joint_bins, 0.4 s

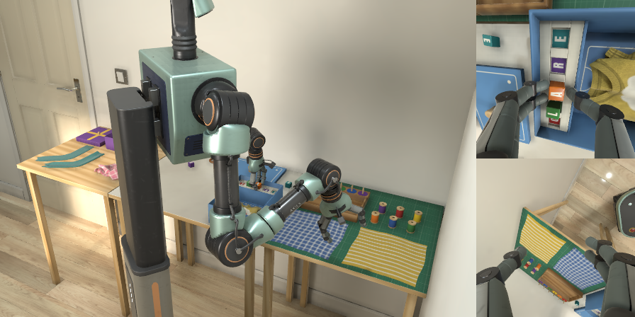R joints -11 12 128 10 -90 -153, 434 -269 1049, 42 0 -91, -85 34 -40, 92, tips 0 -55 146, 12 54 147, -12 54 147. L joints 1 12 88 4 -80 38, 461 340 889, 16 12 -98, -78 -60 -20, 27, tips 0 25 144, 12 -18 146, -12 -20 146. Torso joints 916. Base. Camera -313 -1114 1819, 38 81 -44, 91 -42 0

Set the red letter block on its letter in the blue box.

128 128 128 128 128 128 186 128 128 128 128 128 128 128 128 128 128 130 136 129 120 129 54 128 128 129 128 128 128 128 128 128 128 128 128 128
